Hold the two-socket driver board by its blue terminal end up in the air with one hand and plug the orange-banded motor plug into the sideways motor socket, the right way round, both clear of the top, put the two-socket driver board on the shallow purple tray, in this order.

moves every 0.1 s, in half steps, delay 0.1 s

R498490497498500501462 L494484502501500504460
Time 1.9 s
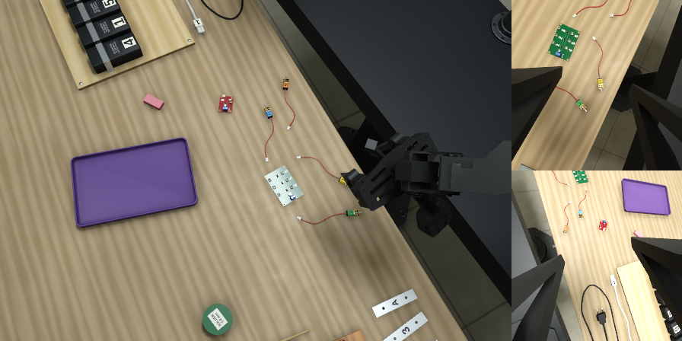C569 R512647415489580441415462464066 L552676322465586538572499569066

R493482485502488509500 L481484502491520512460
R483468465510468520500 L459484499475552524462
R475464441519446531500 L442484497463582534500
R467472424525434533500 L434488493456598538500
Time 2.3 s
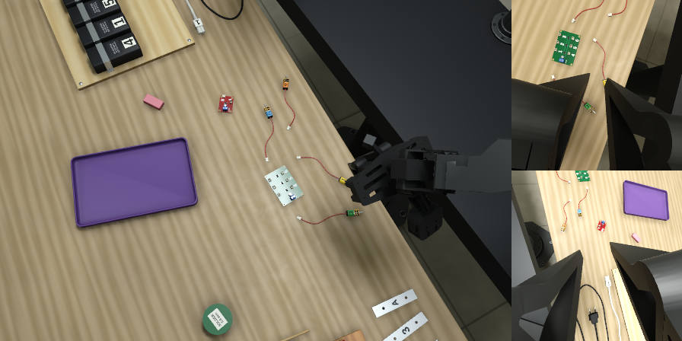C569 R510645413490582444421459455028 L549676322466586537583509555016

R466486416531428531500 L432490487455602537500
R463500415533426530500 L431492485455602537500
R462510414533424527500 L432494484455602534500
R462518411532424526500 L435496484457602533500
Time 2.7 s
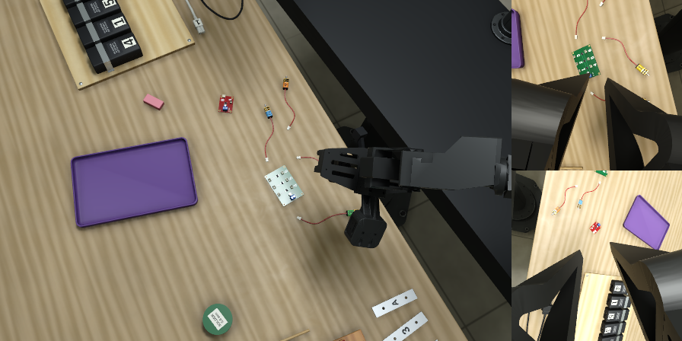C569 R505645400495590457455460420028 L539677320470589533594534494016

R462528411531422521500 L438498482457602533500
R463540412530422520500 L440498481457604530500
R464548414531420517500 L440500478459604529500
R470556415528420514500 L442500477459604526500
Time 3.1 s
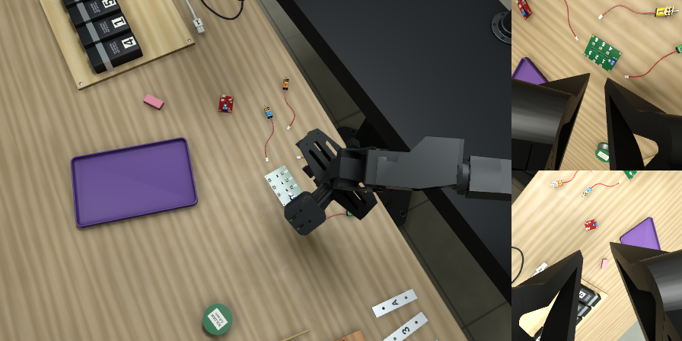C569 R499651386500597474501474403028 L531679317474592528564538433016

R475562418528420511500 L444502472459604526500
R479570423529420508500 L445502471460606523500
R481580429528420504500 L447504467460606520500
R483588435528418501500 L450506465462606519500
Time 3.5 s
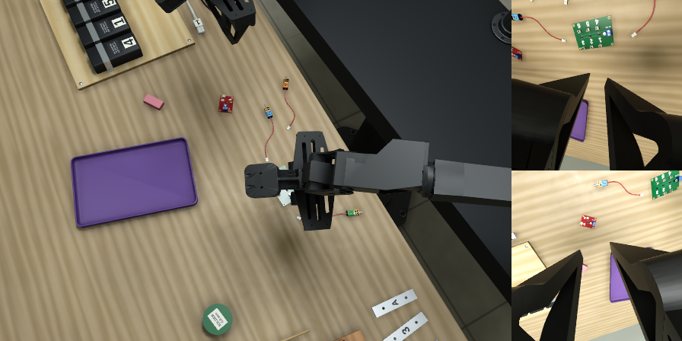C569 R495662375502600490541490409028 L524682314477595522514525404016

R486596443528418497500 L452506461462606516500
R490600447526420495500 L455506461464606515500
R496606455527420492500 L457508460464606512500
R500610460527420489500 L460508458464606510500
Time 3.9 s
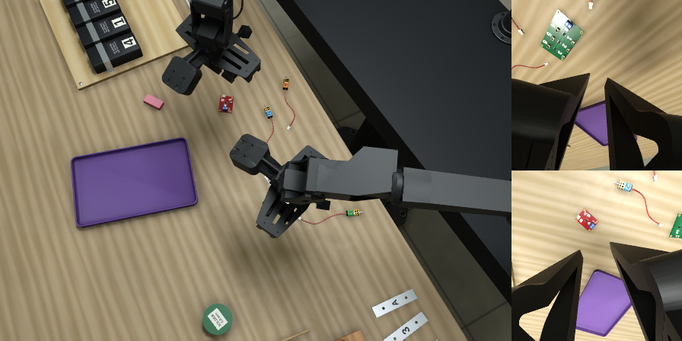C569 R493679366504599510579503438028 L517686308481597514451503413016

R503602468526428488500 L462508456465606507500
R503588475522440489500 L465508451465606504500
R502562483514458492500 L470506455470596503500
R500534487508474494500 L475502461476582501500
